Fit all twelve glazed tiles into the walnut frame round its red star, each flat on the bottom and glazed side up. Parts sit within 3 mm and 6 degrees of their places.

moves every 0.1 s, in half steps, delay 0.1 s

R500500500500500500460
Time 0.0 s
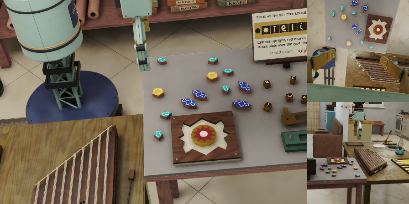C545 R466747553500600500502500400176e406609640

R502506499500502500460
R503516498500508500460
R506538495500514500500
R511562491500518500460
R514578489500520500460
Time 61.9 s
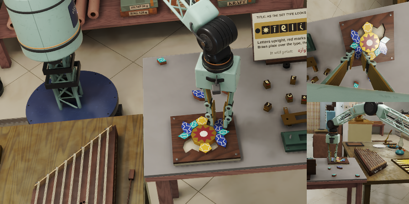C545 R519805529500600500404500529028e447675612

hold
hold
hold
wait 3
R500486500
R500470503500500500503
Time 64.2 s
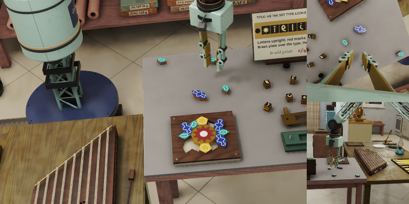C545 R520797592501600499419502559037e449634648

R501528581504514502500
R501524553503510500500
R501516527503506500500
R501508507
hold
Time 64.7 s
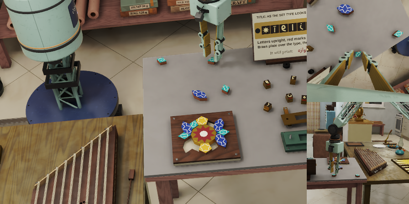C545 R520803610500600499426501568037e453632656

hold
hold
R500506500
R500512500
R500514500500498500500
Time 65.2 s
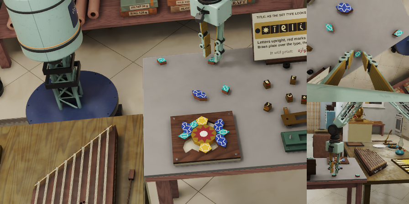C545 R520803610500600500426500568037e453632655

R500512500
R501508502
R501506502
R500502500
R500500500500500500481
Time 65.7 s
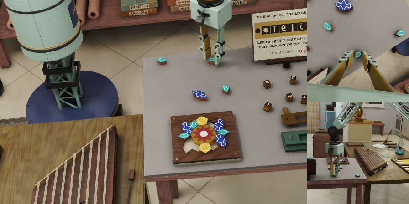C545 R520806610500600500426500567037e454634655

R500500500
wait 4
R500500500500500500494
hold
hold
R500480500
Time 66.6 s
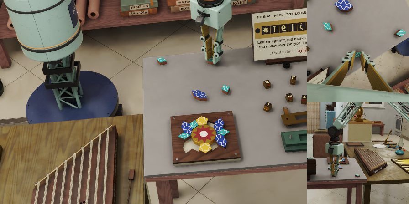C545 R520806610500600500426500567022e455634655

R500460497
R498452491500496500500
R497460477500490500500
R496470444501480502500
R494476415501474502500
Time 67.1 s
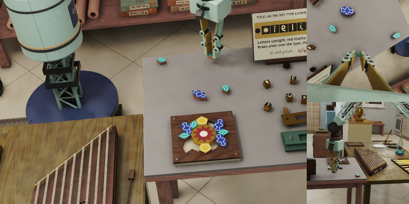C545 R520798608500600499424501565022e451630656

R492490397502470499500
R491494392499470498500
R491498389496470498500
R491502389497470500500
R490502391497470500500
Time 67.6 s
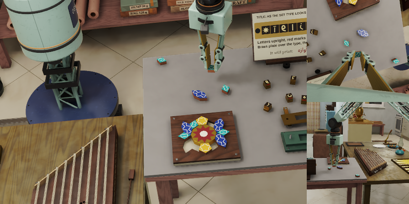C545 R518794583500600501409500542022e447637642

R491502389496470498500
R491502389496470498500
R491502389496470498500
R491504389496470498500
R491502389496470498500
